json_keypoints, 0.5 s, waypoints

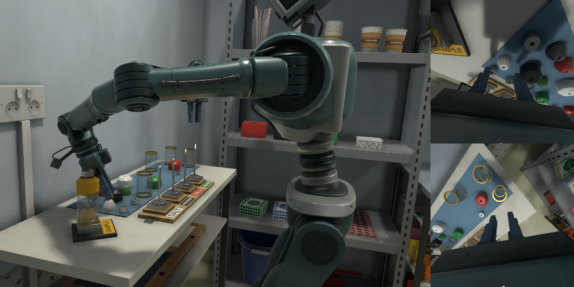R 473 -367 208, 0 0 -100, -49 -87 0, 24. L 512 183 55, -36 -22 -91, 51 -86 0, 51. Base. Camera -21 978 369, 28 -94 -18, -96 -29 5
{"right": {"points": [473.9, -367.5, 327.6, 484.2, -347.8, 207.6, 462.5, -386.5, 207.6]}, "left": {"points": [554.8, 208.3, 164.3, 529.6, 152.2, 55.5, 493.7, 212.9, 55.3]}, "base": [0.0, 0.0, 0.000]}

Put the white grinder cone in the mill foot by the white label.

{"right": {"points": [474.0, -367.4, 327.5, 484.3, -347.7, 207.5, 462.5, -386.3, 207.5]}, "left": {"points": [555.0, 207.4, 129.0, 529.8, 151.2, 20.1, 493.9, 211.9, 19.9]}, "base": [-0.1, 0.0, 0.000]}
